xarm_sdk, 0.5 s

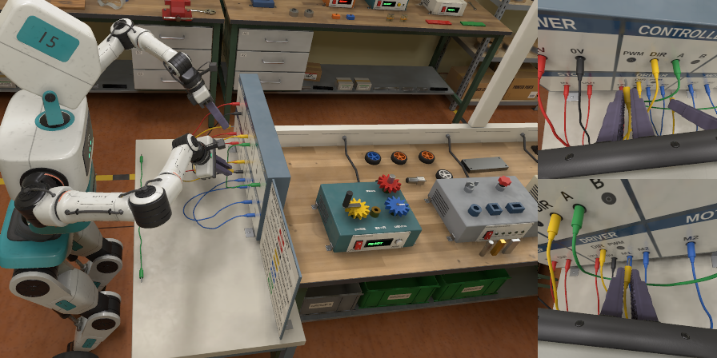R 572 17 147, 58 36 -73, -7 -88 -48, 11. L 573 156 238, 58 -17 -80, 5 -97 25, 11. Base. Camera 349 -1102 1204, 23 69 -68, 97 -19 13
right.set_servo_cartesian([572.4, 17.5, 146.9, -146.8, -29.0, -21.9])
right.set_gripper_position(72)
left.set_servo_cartesian([572.6, 155.6, 237.5, 162.6, -33.4, 13.0])
left.set_gripper_position(72)
base.move(0.0, 0.0, 0.0)

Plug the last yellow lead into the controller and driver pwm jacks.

right.set_servo_cartesian([589.1, 47.7, 118.7, -144.9, -29.7, -19.8])
right.set_gripper_position(0)
left.set_servo_cartesian([589.6, 144.4, 237.6, 161.6, -33.6, 10.0])
left.set_gripper_position(0)
